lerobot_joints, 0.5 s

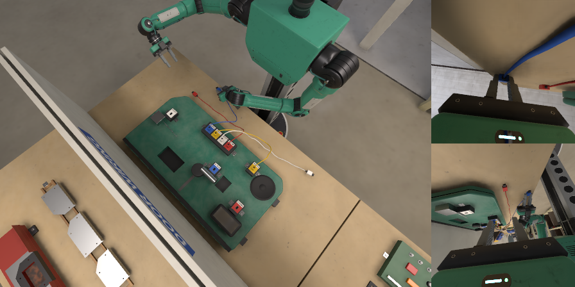R joints -18 60 25 105 -68 97 99, 389 -455 207, -2 75 -67, -100 -1 2, 42. L joints -9 -3 -50 106 -146 68 -56, 236 -227 16, -13 -80 -59, 99 -16 1, 21. Torso joints 719. Base. Camera 788 293 1145, -23 -24 -94, -71 71 0
{"right_j1.pos": -18.2, "right_j2.pos": 59.6, "right_j3.pos": 24.7, "right_j4.pos": 105.5, "right_j5.pos": -68.5, "right_j6.pos": 97.1, "right_j7.pos": 99.2, "right_grip.pos": 38, "left_j1.pos": -9.1, "left_j2.pos": -2.8, "left_j3.pos": -50.4, "left_j4.pos": 105.7, "left_j5.pos": -146.3, "left_j6.pos": 67.8, "left_j7.pos": -55.9, "left_grip.pos": 19, "t1.pos": 718.8, "forward.pos": 0.0, "left.pos": 0.0, "turn_left.pos": 0.0}

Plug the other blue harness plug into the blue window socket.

{"right_j1.pos": -18.2, "right_j2.pos": 59.6, "right_j3.pos": 24.7, "right_j4.pos": 105.5, "right_j5.pos": -68.4, "right_j6.pos": 97.2, "right_j7.pos": 99.2, "right_grip.pos": 38, "left_j1.pos": -9.5, "left_j2.pos": -4.1, "left_j3.pos": -48.4, "left_j4.pos": 110.9, "left_j5.pos": -147.2, "left_j6.pos": 73.3, "left_j7.pos": -50.0, "left_grip.pos": 0, "t1.pos": 718.6, "forward.pos": 0.1, "left.pos": 0.0, "turn_left.pos": 0.0}
